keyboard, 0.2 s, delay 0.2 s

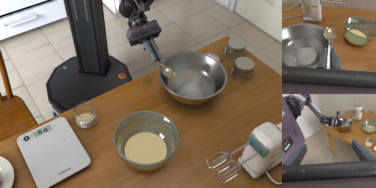R -504 449 1032, 95 30 -10, -14 9 -99, 110. L 43 709 798, 43 45 -78, -87 0 -48, 7. Camera 1619, -1 75 66, 100 1 0

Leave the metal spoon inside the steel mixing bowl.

L> d29 f5 w6 i4 q2 j3 x7
